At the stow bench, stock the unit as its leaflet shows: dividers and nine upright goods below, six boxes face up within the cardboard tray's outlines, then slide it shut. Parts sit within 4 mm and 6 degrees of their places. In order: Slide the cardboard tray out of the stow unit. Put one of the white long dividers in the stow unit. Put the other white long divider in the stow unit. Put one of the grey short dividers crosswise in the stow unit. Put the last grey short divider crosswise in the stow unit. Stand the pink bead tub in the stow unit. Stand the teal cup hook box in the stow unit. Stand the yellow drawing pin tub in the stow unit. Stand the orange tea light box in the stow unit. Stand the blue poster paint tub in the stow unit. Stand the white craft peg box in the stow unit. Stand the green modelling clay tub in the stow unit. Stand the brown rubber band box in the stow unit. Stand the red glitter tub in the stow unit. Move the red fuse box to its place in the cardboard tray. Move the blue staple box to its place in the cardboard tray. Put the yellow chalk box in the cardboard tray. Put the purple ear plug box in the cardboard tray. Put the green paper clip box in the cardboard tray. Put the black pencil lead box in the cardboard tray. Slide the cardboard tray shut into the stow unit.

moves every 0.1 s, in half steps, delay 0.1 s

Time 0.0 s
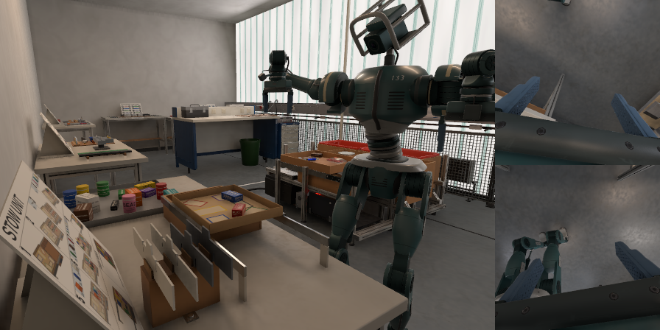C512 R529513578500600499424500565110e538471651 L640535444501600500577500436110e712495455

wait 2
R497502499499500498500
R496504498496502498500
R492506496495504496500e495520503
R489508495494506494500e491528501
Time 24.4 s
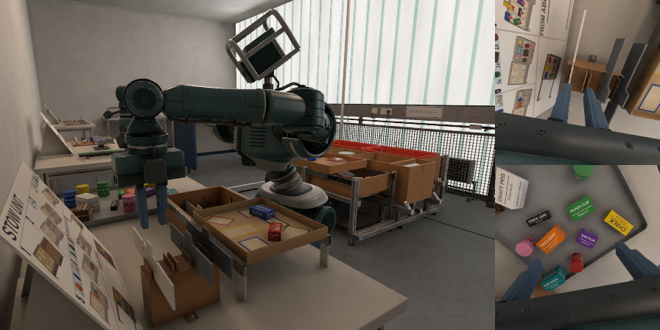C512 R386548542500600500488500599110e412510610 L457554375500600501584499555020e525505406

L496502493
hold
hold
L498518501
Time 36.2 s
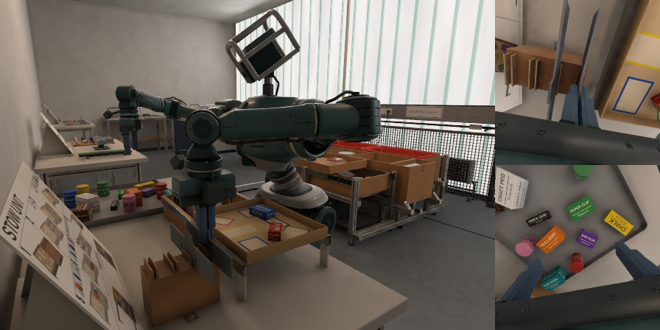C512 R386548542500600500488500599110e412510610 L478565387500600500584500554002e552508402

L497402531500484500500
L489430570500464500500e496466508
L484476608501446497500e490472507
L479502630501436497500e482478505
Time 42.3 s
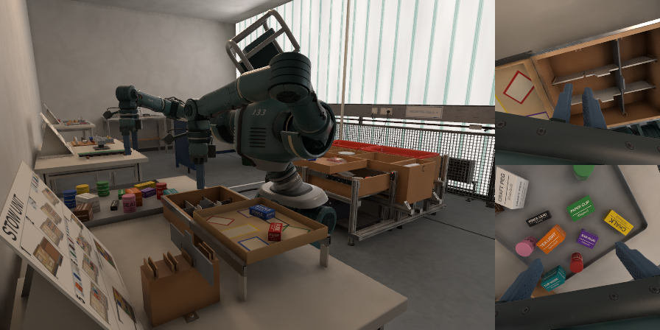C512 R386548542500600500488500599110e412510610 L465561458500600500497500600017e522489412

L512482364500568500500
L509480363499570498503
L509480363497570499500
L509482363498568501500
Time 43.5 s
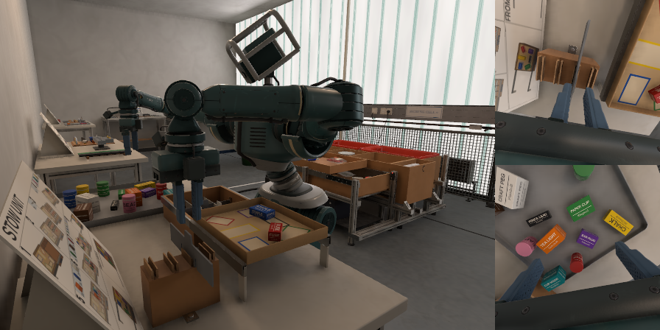C512 R386548542500600500488500599110e412510610 L471555382500600501584499554020e543503403

hold
L500500500
L500510500
L498528501
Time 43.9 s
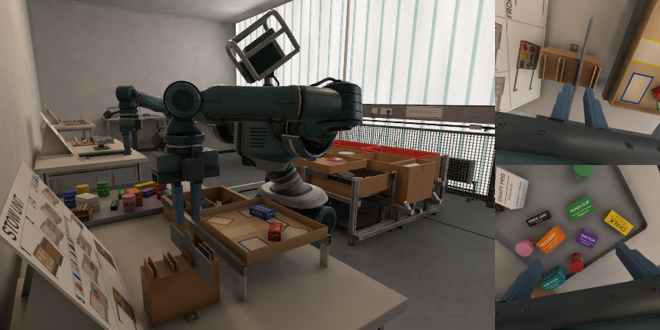C512 R386548542500600500488500599110e412510610 L471555382500600500584500554020e543503403

L497542499
L497546499
L500540500
L500532500
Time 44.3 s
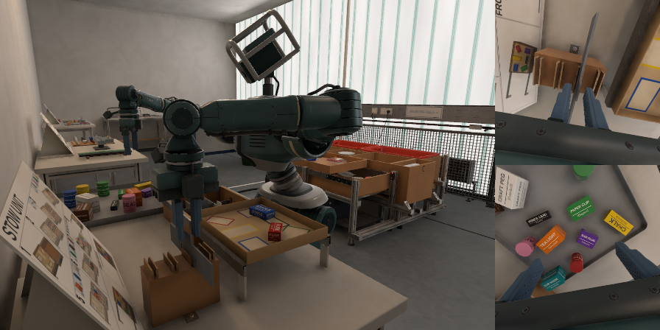C512 R386548542500600500488500599110e412510610 L471563382500600500584500554020e543506402

L500520500
L498510501
hold
L500500500
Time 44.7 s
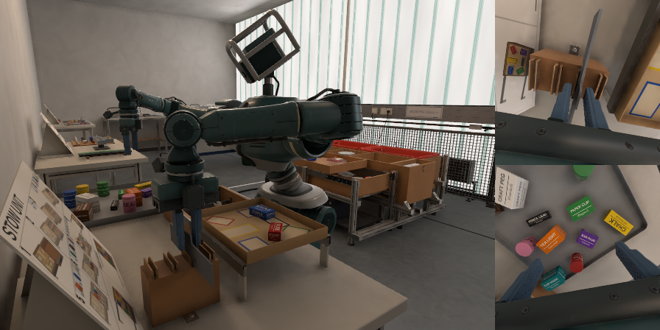C512 R386548542500600500488500599110e412510610 L471567382500600500584500554020e543507402

L500500500500500500480
hold
hold
hold
hold
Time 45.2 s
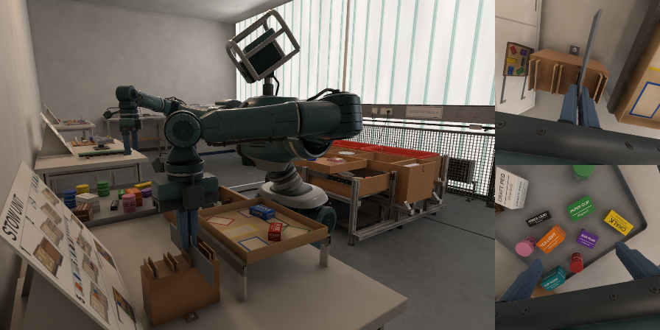C512 R386548542500600500488500599110e412510610 L471567382500600500584500554003e543507402

hold
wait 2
L500472500
L501440502500498500500e502472506
L500408514500492500500e504460509
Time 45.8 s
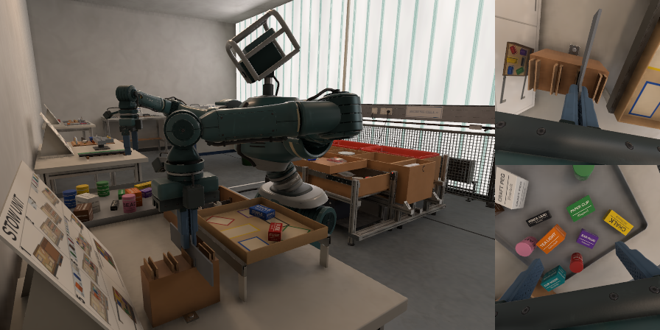C512 R386548542500600500488500599110e412510610 L471565382501600500584500554002e543507402

L501402533500482500500e507460510
L502434574500458500500e514470507
L505478610502436499500e518480505
L506502631502424499500e516480506
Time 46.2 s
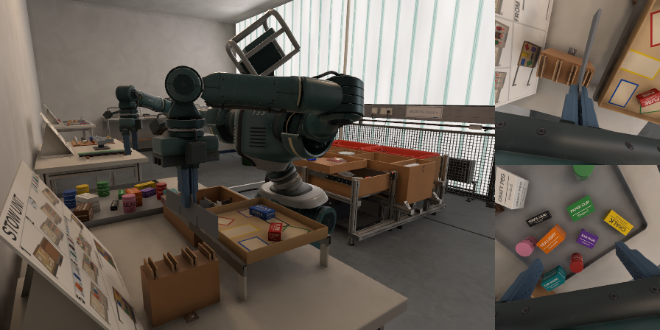C512 R386548542500600500488500599110e412510610 L471548389500600500575501567002e544499404

L506506634502420499500
L505506636502420499500
L505508636503420501500
L503508636503422501500
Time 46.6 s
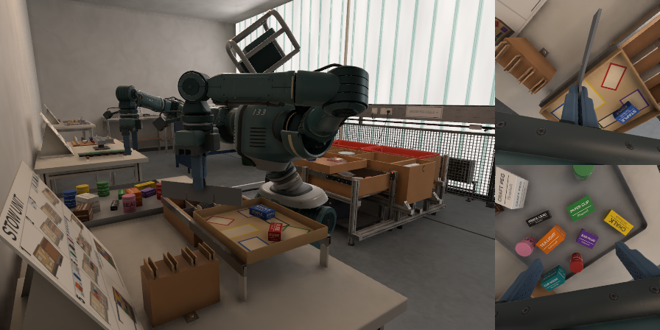C512 R386548542500600500488500599110e412510610 L472548416500600499528501596002e546495405

L504506635503422501500e460460520
L504508635502422499500e450452526
L504514635502426499500e440452533
L503532629502444499500e430462535
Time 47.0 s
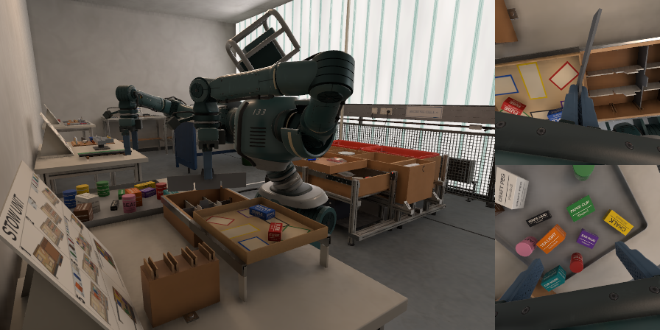C512 R386548542500600500488500599110e412510610 L473550444500600499473501596002e538487409

L504548616503464501500
L505552589503482501500
L502542559
L500526532
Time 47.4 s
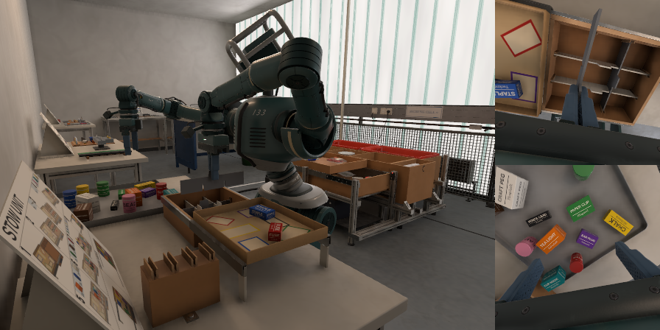C512 R386548542500600500488500599110e412510610 L474558467500600499446501584002e524481416

hold
hold
hold
L497514499496500505500
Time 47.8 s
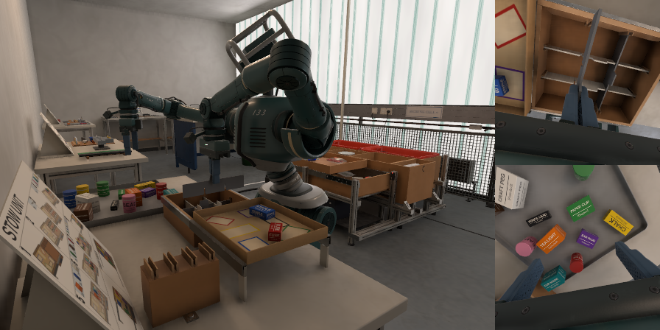C512 R386548542500600500488500599110e412510610 L474561471500600500446500584002e520482417

L497528499494500509500
L501532502492500510500
L501530502494500509500
L501526502
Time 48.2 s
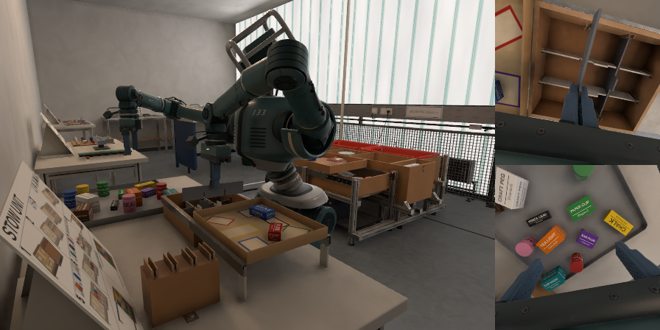C512 R386548542500600500488500599110e412510610 L473565471495600497446500584002e519482418

L500520500
L503514501
L504512502502498499500
L503510501504500495500
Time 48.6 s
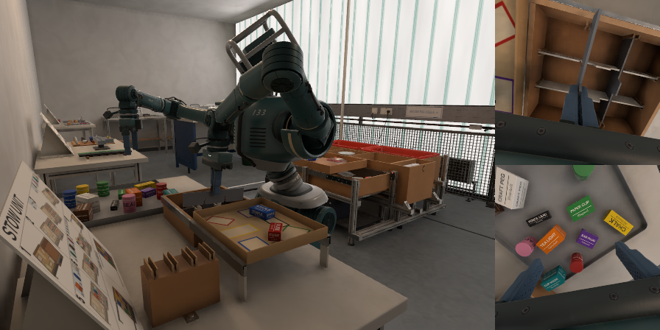C512 R386548542500600500488500599110e412510610 L474570471493600496446500584002e517483418

L500510500504500492500
L499510498504500492500
L497512499504500495500
L496518498504500495500
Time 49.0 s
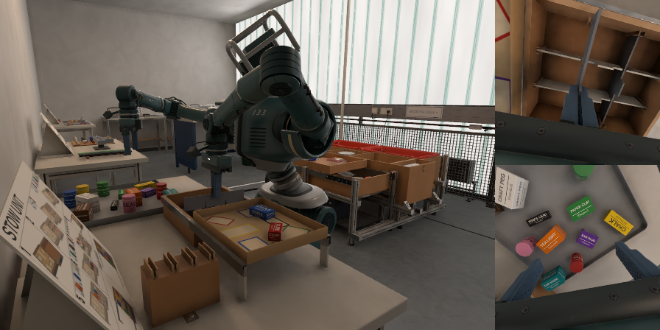C512 R386548542500600500488500599110e412510610 L474572471498600498446500584002e515485418

L499524498
L499532498
L498536501
L498538501e481512503
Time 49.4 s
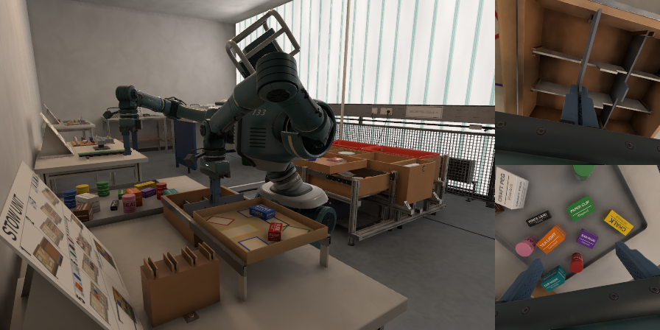C512 R386548542500600500488500599110e412510610 L474577471500600500446500584002e513488417

L500536500
L500532500
L500526500
L500518500
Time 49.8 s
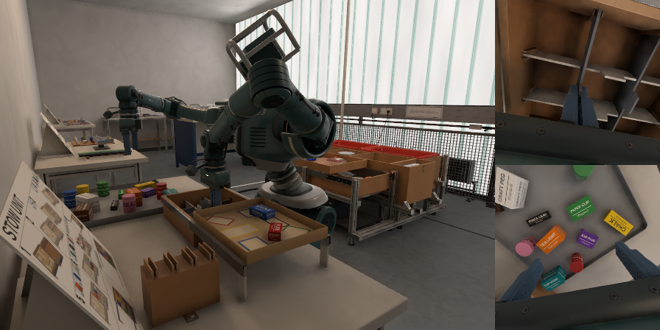C512 R386548542500600500488500599110e412510610 L473584471500600500446500584002e510492417

L500512500
L500506500
hold
hold
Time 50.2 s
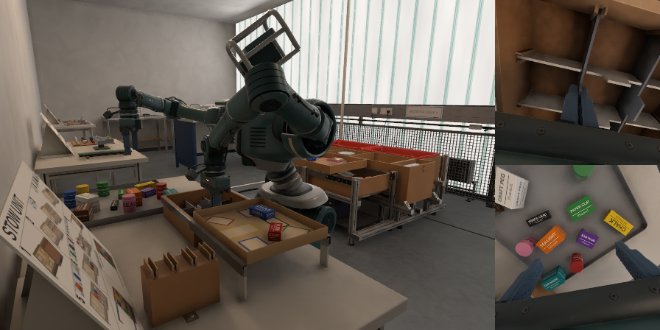C512 R386548542500600500488500599110e412510610 L473587471500600500446500584002e508493417

L500502500500500500510
hold
hold
hold
R503508491500506500490 L500484500
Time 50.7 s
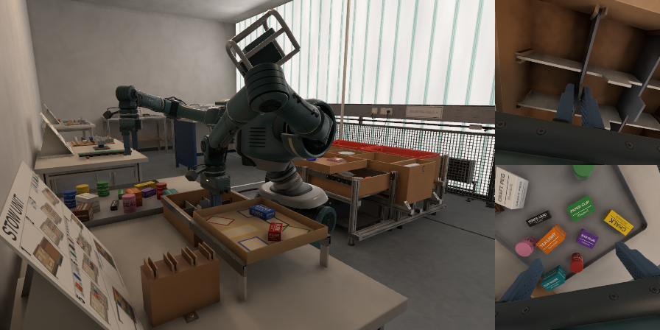C512 R386548542500600500488500599110e412510610 L473587471500600500446500584012e508493417

R506524474500518500500 L500454500
R512546451500536500473 L504420495
R518566430500550500500 L512392485
R520574416500558500471 L532398459
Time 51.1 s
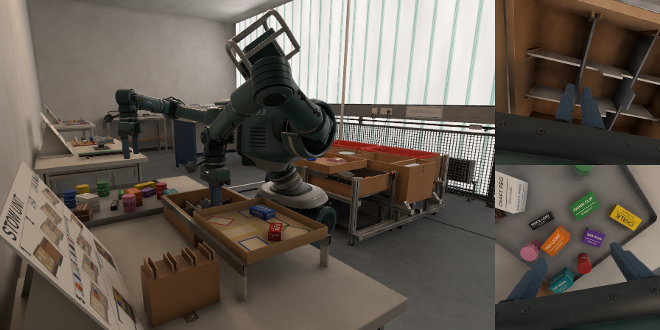C512 R387553537500600500501500600091e410510607 L474579471500600500446500584012e513489417

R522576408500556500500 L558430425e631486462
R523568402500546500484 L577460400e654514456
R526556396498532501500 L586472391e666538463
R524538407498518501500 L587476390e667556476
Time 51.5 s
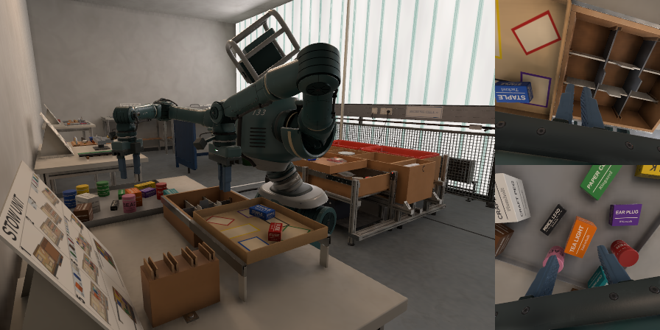C512 R391568518501600500538499592057e403510592 L484562457499600500446500584012e538486410

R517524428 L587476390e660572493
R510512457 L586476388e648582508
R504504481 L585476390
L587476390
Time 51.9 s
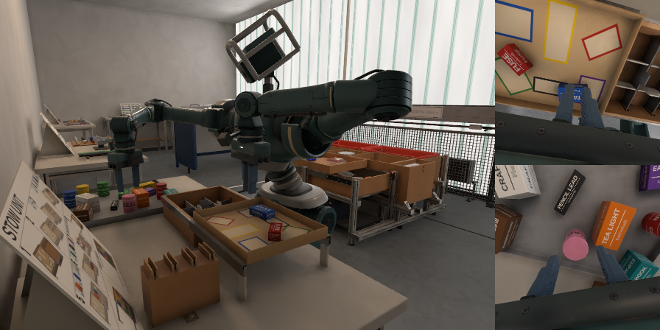C512 R395574503500600500545500589057e400511577 L502557435499600501446499584012e572500408

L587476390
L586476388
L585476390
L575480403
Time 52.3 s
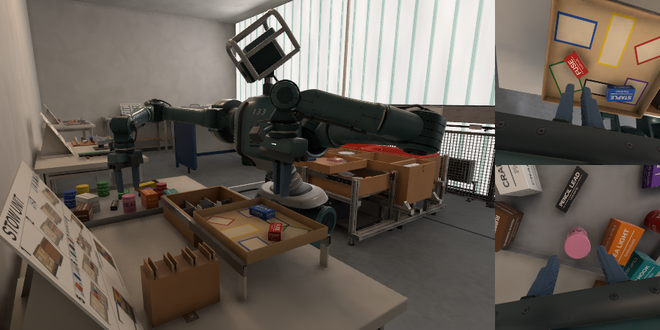C512 R395574502500600500545500589057e400511577 L519552413499600501446499584012e591519414

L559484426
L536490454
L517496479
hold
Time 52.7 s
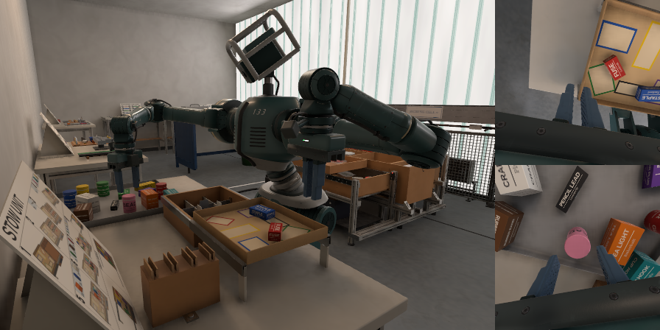C512 R395573502500600500545500589057e400511577 L531548397499600501446499584012e596525418

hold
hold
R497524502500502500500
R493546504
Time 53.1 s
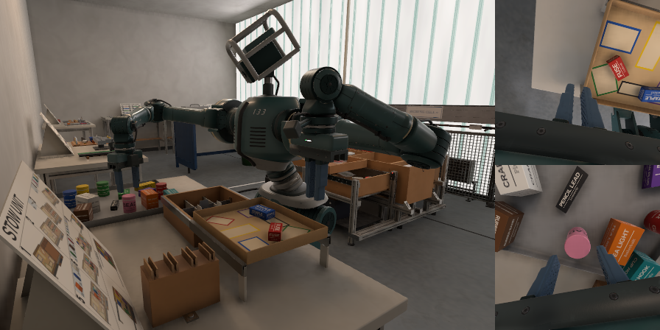C512 R395574502500600500545500589057e400511577 L532548396500600500446500584012e596525418

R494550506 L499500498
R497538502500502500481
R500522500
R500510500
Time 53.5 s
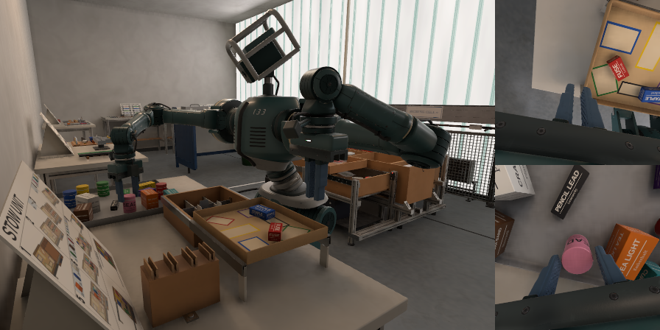C512 R394583503500600500547500588048e400515577 L532548396500600500446500584012e596525418

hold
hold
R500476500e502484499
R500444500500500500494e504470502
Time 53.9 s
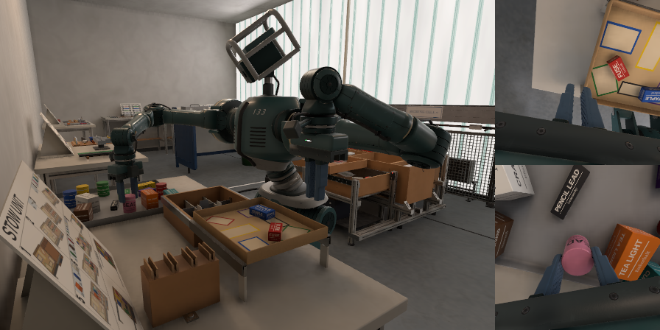C512 R394583503500600500547500588043e400515576 L532548396500600500446500584012e596525418

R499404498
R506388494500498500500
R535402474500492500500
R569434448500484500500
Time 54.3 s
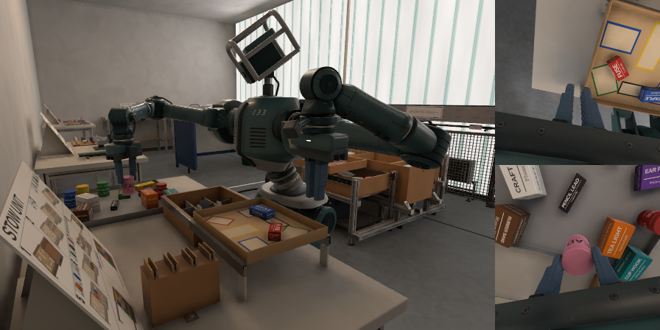C512 R395564502500600499546501589042e401508577 L532548396500600500446500584012e596525418

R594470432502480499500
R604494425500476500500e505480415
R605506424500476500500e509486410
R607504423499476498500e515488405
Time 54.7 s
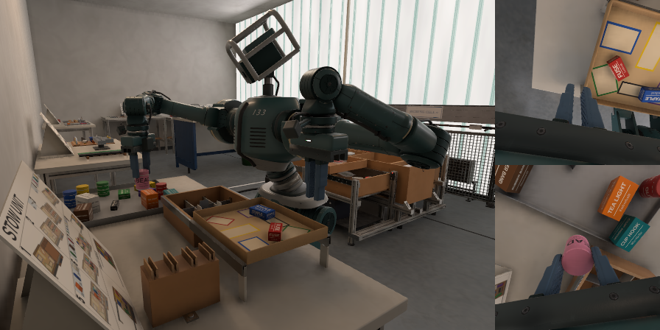C512 R414558488499600500532500595042e401502564 L532548396500600500446500584012e596525418

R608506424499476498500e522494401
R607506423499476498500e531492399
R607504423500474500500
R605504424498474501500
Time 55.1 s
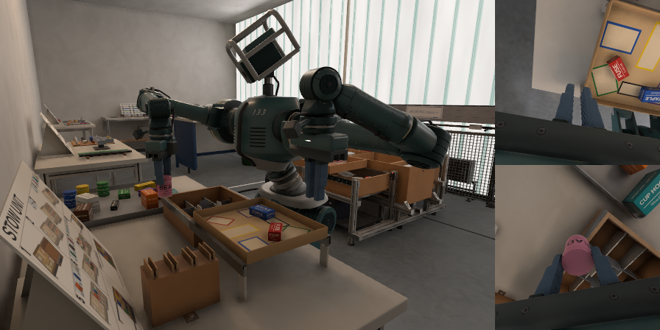C512 R436560472500600500515500599042e406500543 L532548396500600500446500584012e596525418

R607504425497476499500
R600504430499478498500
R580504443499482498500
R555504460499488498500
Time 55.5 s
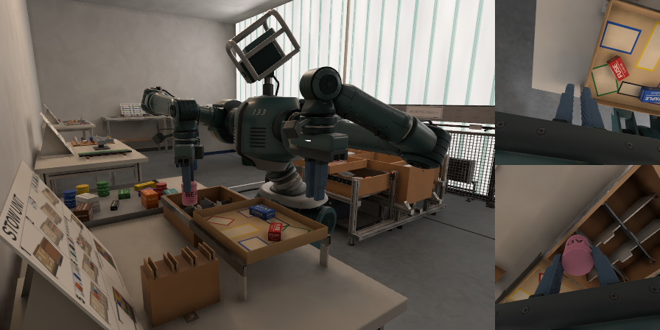C512 R458560457500600501498499600042e417501523 L532548396500600500446500584012e596525418

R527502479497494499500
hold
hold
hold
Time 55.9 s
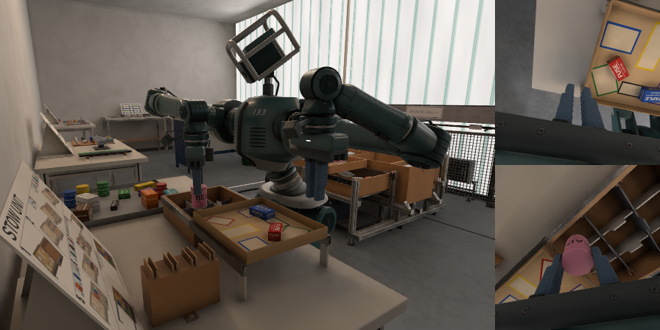C512 R463561453500600499494501600042e422502516 L532548396500600500446500584012e596525418

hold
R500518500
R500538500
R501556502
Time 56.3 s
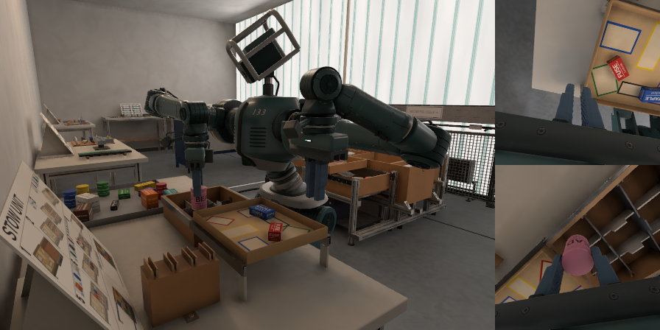C512 R463563453500600499494501600042e422502516 L532548396500600500446500584012e596525418

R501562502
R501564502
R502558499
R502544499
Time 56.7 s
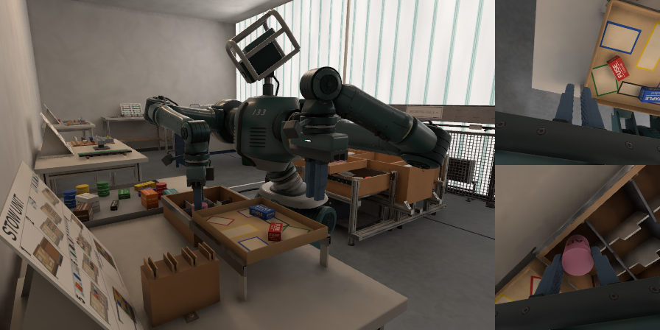C512 R463576453500600500494500600042e422508515 L532548396500600500446500584012e596525418

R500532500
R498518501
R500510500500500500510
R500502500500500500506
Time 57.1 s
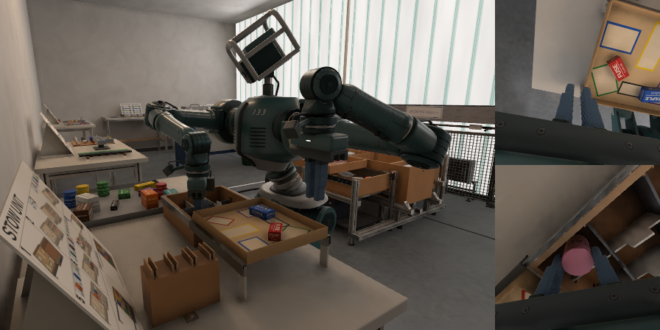C512 R463582453500600499494501600042e422512514 L532548396500600500446500584012e596525418

hold
hold
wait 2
R499470498
R495438503500502500500e500462507
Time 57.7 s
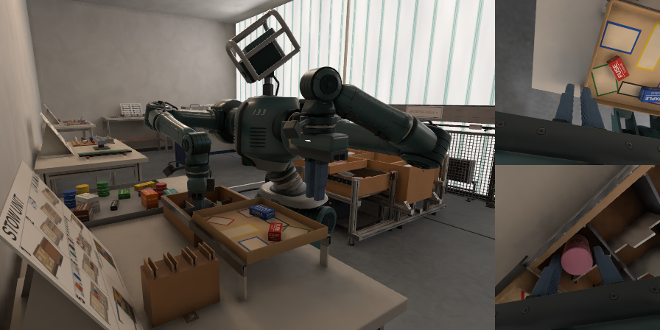C512 R463582453500600499494501600048e422512514 L532548396500600500446500584012e596525418

R484416526500514500500e484446530
R469420555502528499503e468446553
R452454586502544499500
R437492610501556502500
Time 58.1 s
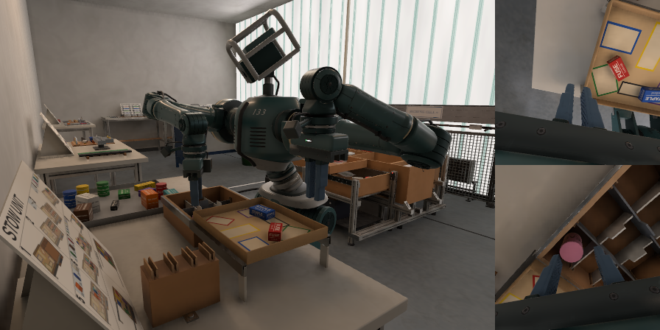C512 R460567458500600500504500600051e418503520 L532548396500600500446500584012e596525418

R430512622501562502500
R430514625502562499500
R432516624502562499500
R432516624503564501504e470502641
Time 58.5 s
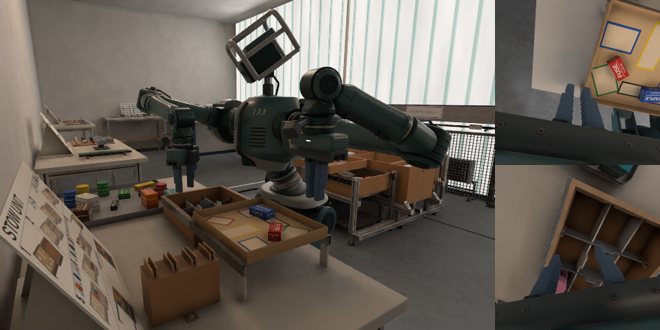C512 R446567482500600499544501590051e406500544 L532548396500600500446500584012e596525418

R430516622503564501500e483506647
R434514617503560501500e497512645
R447512596502548499500
R461510567502534499500
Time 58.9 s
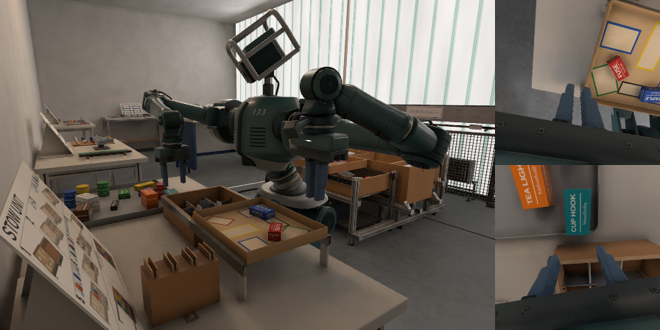C512 R432570507500600499578500562055e402502574 L532548396500600500446500584012e596525418

R479506536503518501500
hold
R499500503501502502500
hold
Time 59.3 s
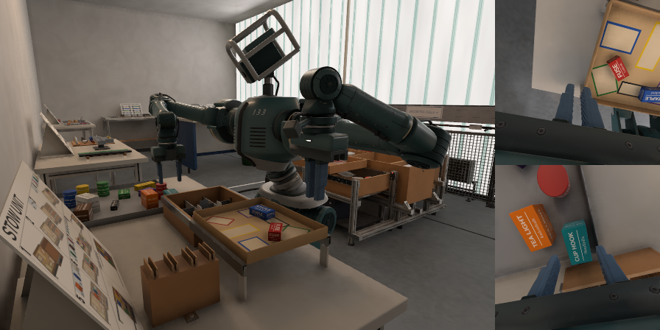C512 R427571516500600500587500549055e403505586 L532548396500600500446500584012e596525418

hold
R502520499
R502538499
R503548501
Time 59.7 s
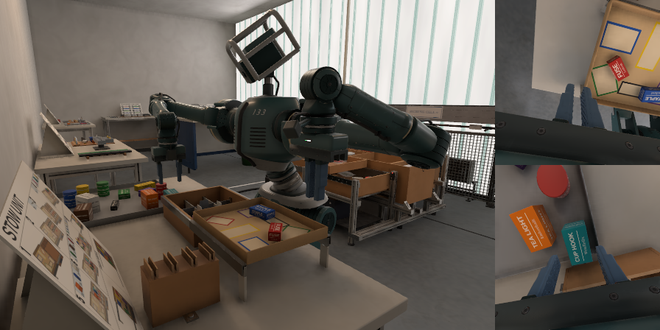C512 R427573516500600500588500548055e403505586 L532548396500600500446500584012e596525418

R500544500
R500538500
R500528500500500500480
R500516500
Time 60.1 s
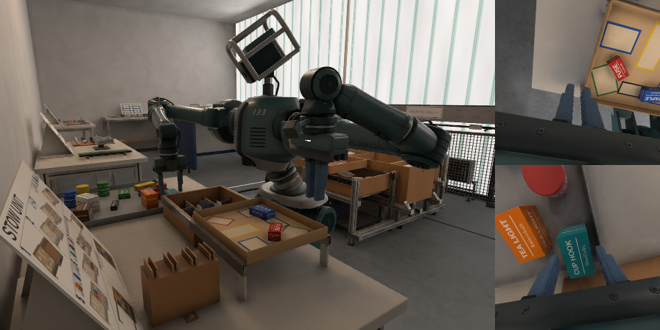C512 R428582516500600500588500548055e402509584 L532548396500600500446500584012e596525418

R500508500
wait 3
R500502500500500500492
hold
hold
R500470500e503482508
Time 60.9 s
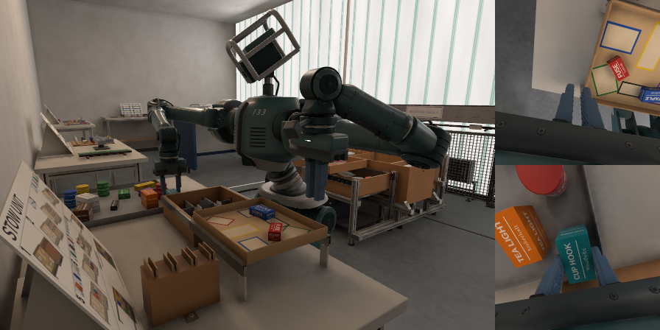C512 R428584516500600500588500548041e401510584 L532548396500600500446500584012e596525418

R500434500e508468512
R501394494e512452514
R506380484e512446497
R527406443500498500500e504444442
